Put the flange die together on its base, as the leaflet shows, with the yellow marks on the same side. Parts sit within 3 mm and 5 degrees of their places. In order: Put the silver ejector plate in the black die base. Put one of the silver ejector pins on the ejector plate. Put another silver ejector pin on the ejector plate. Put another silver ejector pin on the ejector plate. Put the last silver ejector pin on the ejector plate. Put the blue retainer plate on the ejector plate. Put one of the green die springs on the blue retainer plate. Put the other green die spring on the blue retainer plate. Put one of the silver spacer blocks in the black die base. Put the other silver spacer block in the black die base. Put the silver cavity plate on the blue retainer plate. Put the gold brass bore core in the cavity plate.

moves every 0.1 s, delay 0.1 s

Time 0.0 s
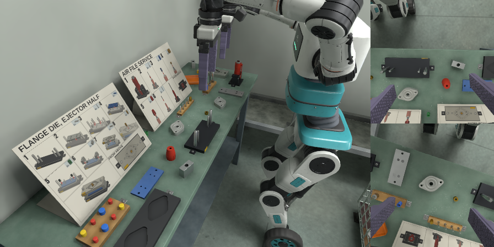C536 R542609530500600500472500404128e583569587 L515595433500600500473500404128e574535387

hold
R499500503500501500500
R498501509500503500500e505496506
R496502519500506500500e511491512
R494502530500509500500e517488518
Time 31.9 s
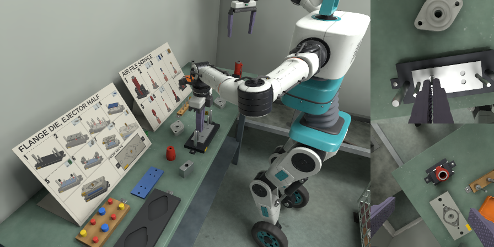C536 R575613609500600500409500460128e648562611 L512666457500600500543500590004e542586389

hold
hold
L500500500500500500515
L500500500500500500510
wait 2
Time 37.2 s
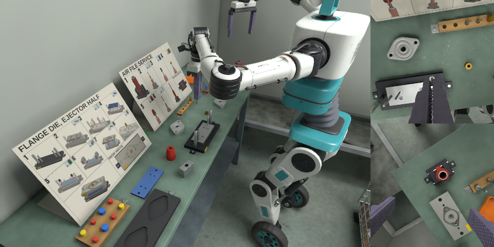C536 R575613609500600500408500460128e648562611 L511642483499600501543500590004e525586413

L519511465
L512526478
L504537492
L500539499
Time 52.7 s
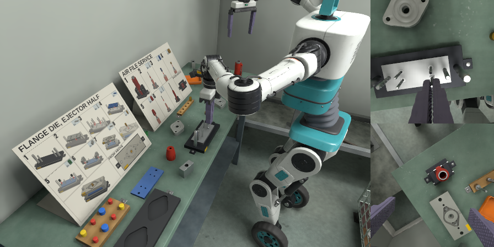C536 R575613609500600500408500460128e648562611 L522664469500600500543500590004e536589395

hold
hold
L500502501
L499504501
L499505500
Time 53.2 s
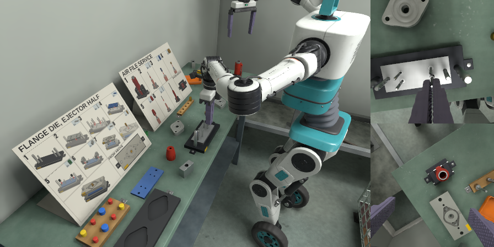C536 R575613609500600500408500460128e648562611 L522665469500600500543500590004e536589396

L500504500
hold
L500501500
hold
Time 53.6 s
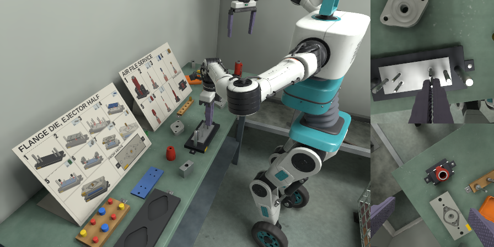C536 R575613609500600500409500460128e648562611 L522666469500600500543500590004e536589396

hold
L500501500500500500515
L500501500500500500510
hold
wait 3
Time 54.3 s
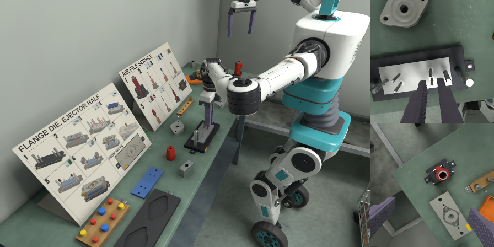C536 R575613609500600500409500460128e648562611 L522667469500600500543500590019e536589396

L500496500
L500490500
L499480499
L498468499
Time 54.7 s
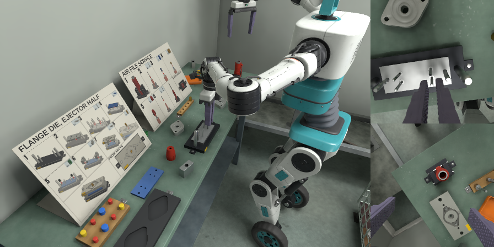C536 R575613609500600500408500460128e648562611 L522664469500600500543500590014e536589396

L496467495500498500540
L491474489500493500540
L485484482500489500540
L480494477500485500540
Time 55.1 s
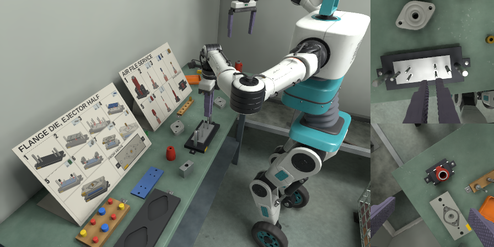C536 R575613609500600500408500460128e648562611 L520651466500600500539500592022e538586393

L477499475500482500525
L476502473499482500500
L476503472499482500500
L475503471500482500500
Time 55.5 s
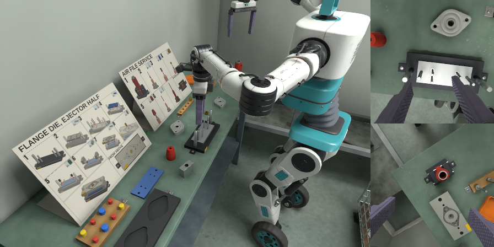C536 R575613609500600500409500460128e648562611 L510650455500600500514500599068e543585388

L475503471500482500500
L476503472500482500500
L476503472500482501500
L475503472499482501500
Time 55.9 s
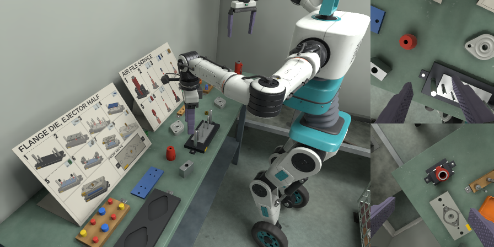C536 R575613609500600500409500460128e648562611 L499651442501600501486500599068e547583385

L475503472499482500500
L475503472500482500500
L476503471500482501500
L476502472499482501500
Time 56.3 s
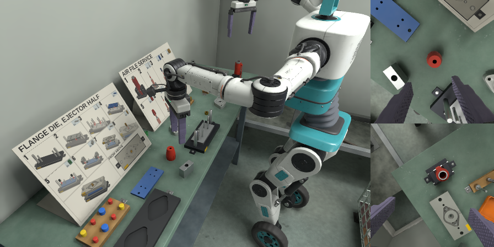C536 R575613609500600500408500460128e648562611 L488653429501600501458500591068e548583384

L475502472499482501500
L475503472499483501500
L475503472500482500500
L475503472500482500500
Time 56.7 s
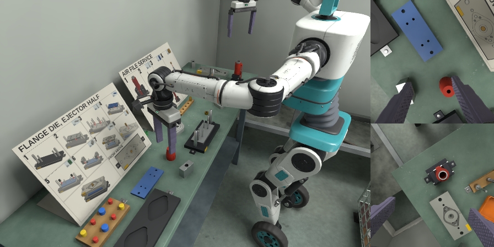C536 R575613609500600500408500460128e648562611 L477654416500600500435500576068e546584386

L477504473499482501500
L478506475499482501500
Re500501500 L481511478499484501500e488502512
L484518482499488501500
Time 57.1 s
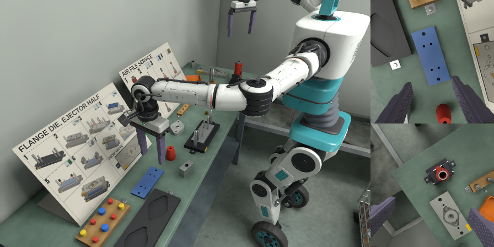C536 R575613609500600500409500460128e648562611 L467656404501600501416500554068e541586391

L487525487500492501500
L493535491
L496534496
L499524499
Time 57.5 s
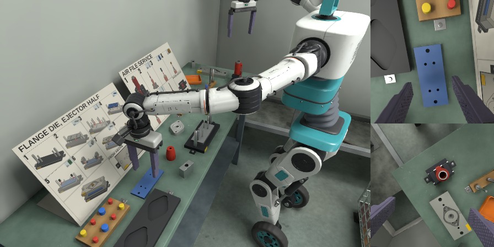C536 R575613609500600500408500460128e648562611 L462667398500600501410500543068e536589396

L500512500
L500504500
L499501500
hold
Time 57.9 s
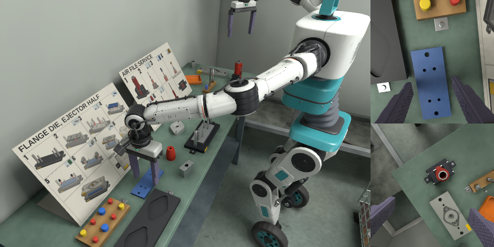C536 R575613609500600500408500460128e648562611 L462674398500600500410500543068e535591397

hold
L500504500
L500509499
L501512499
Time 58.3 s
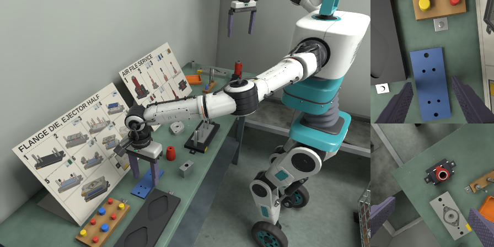C536 R575613609500600500408500460128e648562611 L461676398500600500410500543068e535591398

L500511499
L500506499
hold
hold
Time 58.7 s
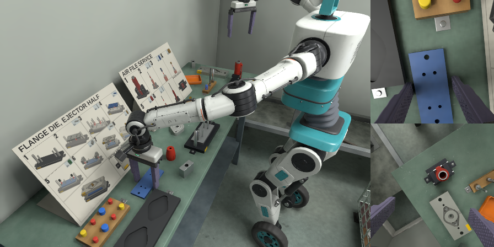C536 R575613609500600500409500460128e648562611 L462679397500600500410500543068e534592399

hold
L500500500500500500460
L500500500500500500460
L500500500500500500460
hold
L499500500500500500460
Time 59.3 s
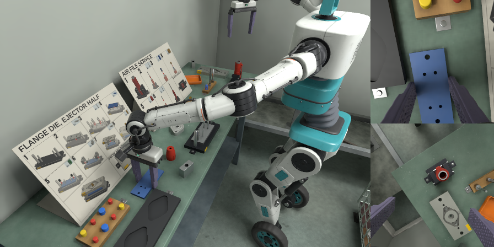C536 R575613609500600500409500460128e648562611 L462679397500600500410500543056e534592398

L499500500500500500490
L500497500500500500490
L500491500500500500490
L500479500
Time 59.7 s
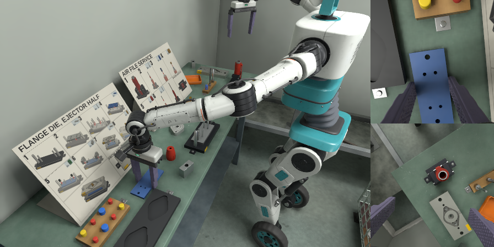C536 R574613609500600500409500460128e648562611 L462679397500600500410500544056e534592398

L500467500
L504459505
L512458514
L520466524
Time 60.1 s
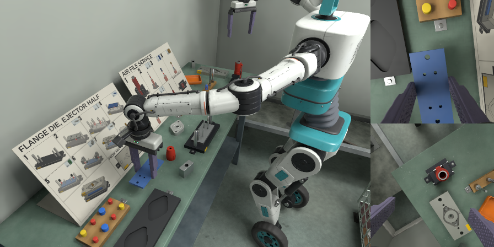C536 R575613609500600500408500460128e648562611 L463664399500600500410500543056e537589395

L527480532
L531489536
L532491538
L533491539
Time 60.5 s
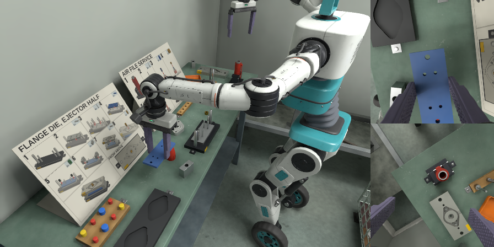C536 R575613609500600500408500460128e648562611 L475656413499600499410499543056e544585387

L533492539
L533492539
L533492539
L533492539
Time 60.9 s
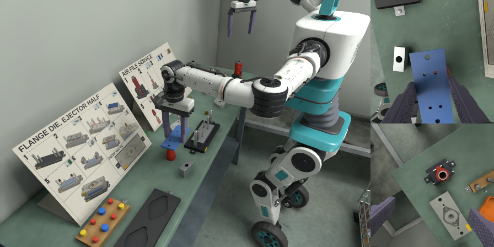C536 R575613609500600500408500460128e648562611 L489653430499600500410499543056e548583384

L533491539
L533491539
L532492539
L531495538
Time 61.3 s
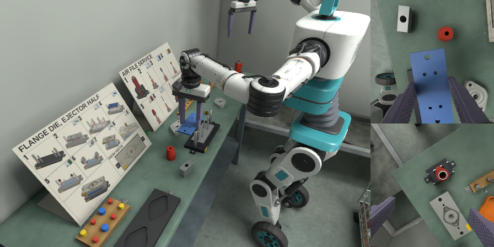C536 R575613609500600500408500460128e648562611 L503649447499600500410499543056e547583385

L530501536
L524511528
L513521515
L505524506
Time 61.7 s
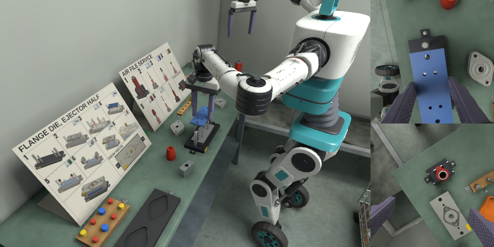C536 R575613609500600500408500460128e648562611 L514652461500600500410500543056e541586390

L502518502
L500510500
hold
L500499500
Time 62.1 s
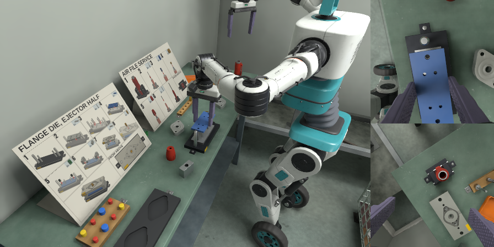C536 R575613609500600500409500460128e648562611 L515660462500600500410500543056e540587391

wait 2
L501501500
L501504500501499500500
L500506500
L500506500
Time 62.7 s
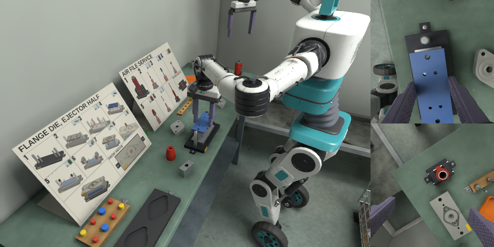C536 R575613609500600500408500460128e648562611 L515661462500600501410500543056e540587391

L500505500
L500504500
L500502501
hold
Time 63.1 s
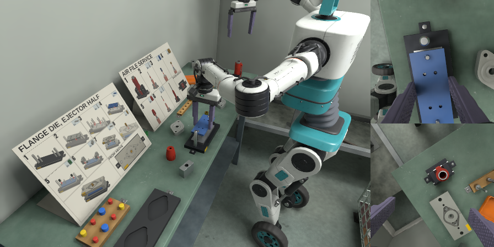C536 R575613609500600500408500460128e648562611 L515664462500600501410500543056e540587391

hold
L500503500
L500509500
L500516500
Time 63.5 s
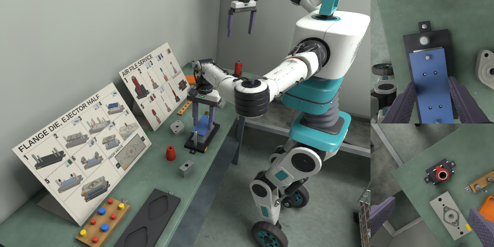C536 R575613609500600500408500460128e648562611 L515665462500600501410500543056e540588391

L500519500
L500514500
L500508500
L500503500
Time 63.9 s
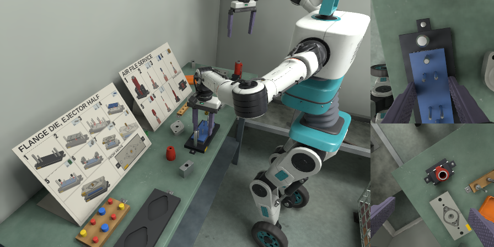C536 R575613609500600500409500460128e648562611 L515672462500600501410500543056e539589392

hold
hold
L500503500500500500515
L500503500500500500511
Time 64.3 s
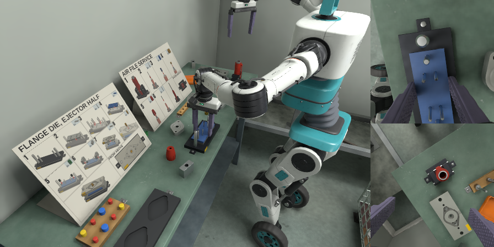C536 R575613609500600500409500460128e648562611 L515673462500600501410500543056e539589392

hold
hold
hold
hold
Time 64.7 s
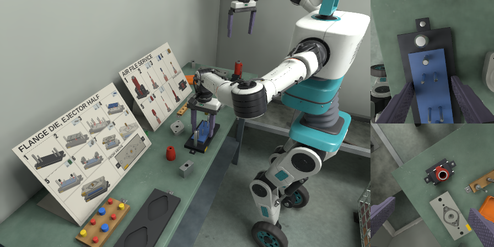C536 R575613609500600500408500460128e648562611 L515674462500600501410500543067e539589392

L501497500
L500492500
L500484500
L500474500
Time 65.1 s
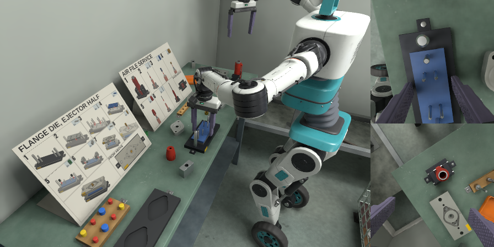C536 R575613609500600500408500460128e648562611 L515671462500600501410500543067e540589392

L499465501
L497459501
L492458504
L484460509499500500500
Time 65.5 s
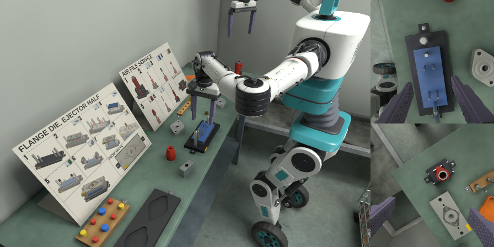C536 R575613609500600500408500460128e648562611 L514655462500600501410499543067e540587391

L479466511
L478473512
L481480510
L487488507
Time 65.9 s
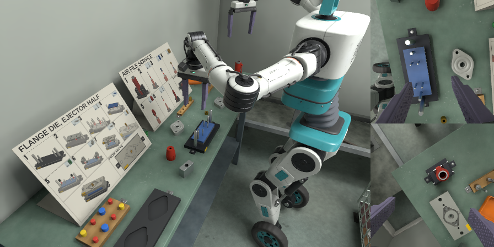C536 R575613609500600500408500460128e648562611 L505640467500600501410500543067e534588398

L493494504
hold
L499499500
hold
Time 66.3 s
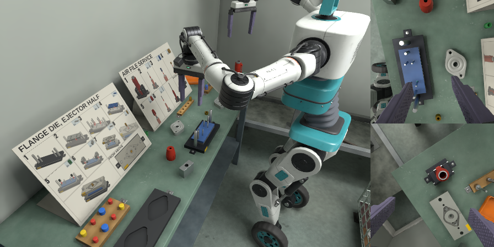C536 R575613609500600500409500460128e648562611 L503638468500600500410500543067e532588401

L500500500
B500500502
B501500507
B502500515
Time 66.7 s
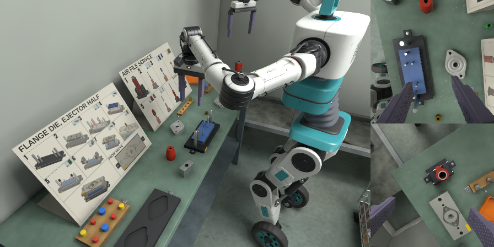C536 R574613608500600500409500459128e648562611 L503638468500600500409500542067e532588401

B503500524
R499500499 L500501499 B504500531
B505500538
L500500499 B506500545
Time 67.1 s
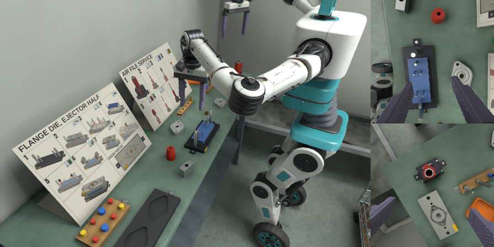C536 R563613603500600500412500452128e638562612 L503638457500600500406500535067e537588394

R499500500 B506501551
B507501557
B508500563
B508500567
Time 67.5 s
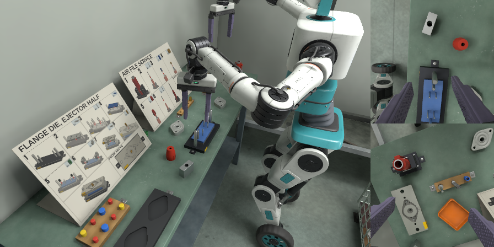C536 R542613590500600500422500438128e615562611 L507638436500600500402500519067e550588380

R500500500 L500500500 B509501571
B509501575
B509501577
B510501579
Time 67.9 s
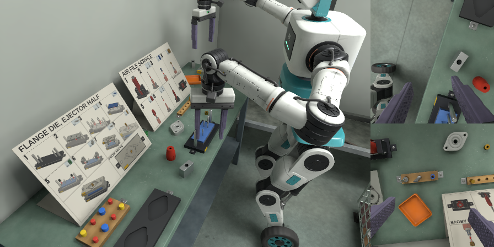C536 R517613566500600500438500422128e585562604 L518638408500600500400500496067e573588364

R500500500 L501500500 B510500580
B510500580
B510501580
B510501579
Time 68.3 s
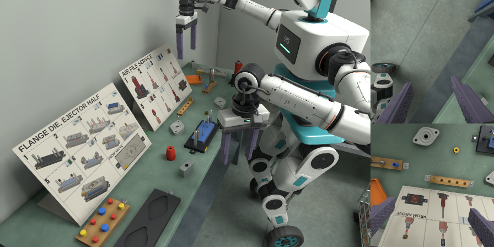C536 R497613535500600500459500409128e553562588 L538638383499600500404500472067e601588353

B509501577
B509501574
B509500570
B508500566
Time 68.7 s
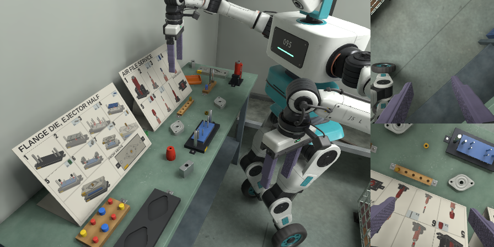C536 R486613501500600500482500402128e528562565 L561638363499600500414500450067e630588349

B508500561
B507501555
L499500500500500499500 B506501549
R500500501 B505500543
